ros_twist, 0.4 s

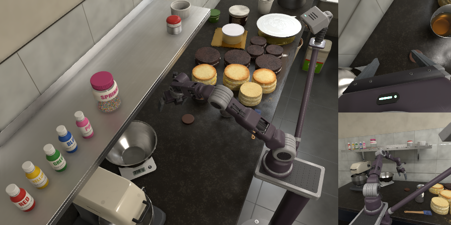R 666 -111 1011, 34 -16 -93, -63 -77 -10, 110. Camera 174 739 2071, 34 -57 -75, -89 -45 -6

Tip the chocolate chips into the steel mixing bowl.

twist: {linear: {x: -0.133, y: -0.175, z: -0.019}, angular: {x: -0.54, y: -0.35, z: -0.35}}
gripper: {position: 0.110}
